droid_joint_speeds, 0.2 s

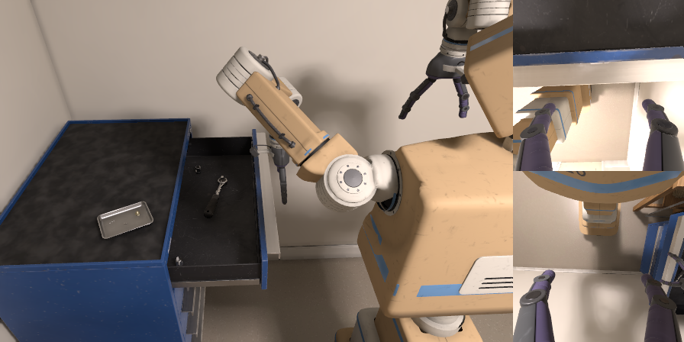R joints 157 -14 -109 75 -73 71 88, 284 3 419, 0 0 -100, 0 100 0, 126, tips 0 -74 146, 0 74 147. L joints -51 140 30 108 -47 20 -30, 378 348 132, -1 -8 -100, 100 -1 -1, 126, tips 0 75 146, 0 -74 147. Torso joints 527. Camera -475 471 849, 79 -4 -61, -5 -100 0

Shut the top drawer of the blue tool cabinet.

[0.00, 0.01, 0.01, 0.01, 0.00, -0.01, 0.00, 0.00, 0.000, 0.000, 0.000, 0.000, 0.000, 0.000, -0.19, 0.02, -0.03, -0.06, 0.13, -0.13, -0.02, 0.00, 0.000, 0.000, 0.000, 0.000, 0.000, 0.000, 0.000]
